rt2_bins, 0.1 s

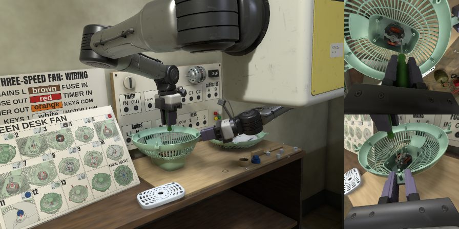R 435 -139 133, 74 62 -26, 64 -76 0, 16. L 523 -42 190, 0 0 -100, -100 -7 0, 19. Base. Camera -314 591 431, 77 -60 -20, -62 -78 -6

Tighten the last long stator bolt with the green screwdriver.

0 128 128 128 128 128 128 231 128 128 129 128 128 173 223 128 128 128
